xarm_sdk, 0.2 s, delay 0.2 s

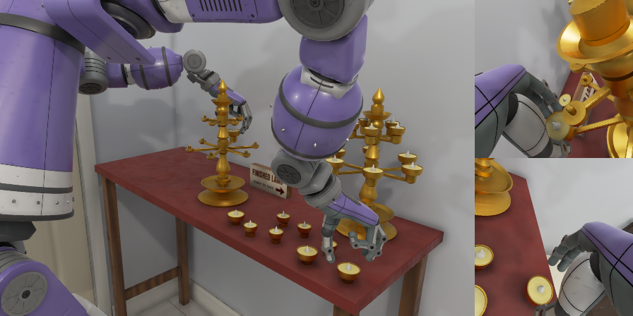R 248 -501 58, 3 -3 -100, 62 -78 4, 56, tips 15 11 124, 24 82 125, 7 82 125, -10 40 66. L 561 -61 183, 2 -3 -100, -48 87 -4, 38, tips 15 -20 124, 25 -73 125, 6 -73 126, -10 -43 56. Base. Camera -406 -649 431, 82 49 -29, 51 -86 1
right.set_servo_cartesian([247.5, -500.8, 58.0, 177.6, -0.2, 38.5])
right.set_gripper_position(491)
right.move_thumb(14.8, 11.5, 123.9)
right.move_index(24.1, 81.9, 125.0)
right.move_middle(6.8, 82.0, 125.0)
right.move_ring(-9.9, 39.8, 65.6)
left.set_servo_cartesian([560.5, -60.5, 182.8, -177.7, 0.1, -151.1])
left.set_gripper_position(335)
left.move_thumb(15.2, -19.9, 124.4)
left.move_index(24.7, -72.6, 125.4)
left.move_middle(6.4, -72.7, 125.5)
left.move_ring(-9.9, -43.1, 56.0)
base.move(0.0, 0.0, 0.0)

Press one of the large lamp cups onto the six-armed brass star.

right.set_servo_cartesian([251.2, -501.6, 29.7, 177.5, -0.1, 38.5])
right.set_gripper_position(495)
right.move_thumb(15.4, 11.0, 124.1)
right.move_index(24.1, 82.2, 125.0)
right.move_middle(6.7, 82.2, 125.0)
right.move_ring(-10.1, 40.0, 64.9)
left.set_servo_cartesian([591.9, -53.0, 214.5, -177.7, 0.1, -151.1])
left.set_gripper_position(474)
left.move_thumb(15.2, -12.8, 124.4)
left.move_index(23.6, -80.9, 125.4)
left.move_middle(6.4, -80.9, 125.5)
left.move_ring(-9.9, -41.0, 61.5)
base.move(-0.1, 0.1, 0.0)
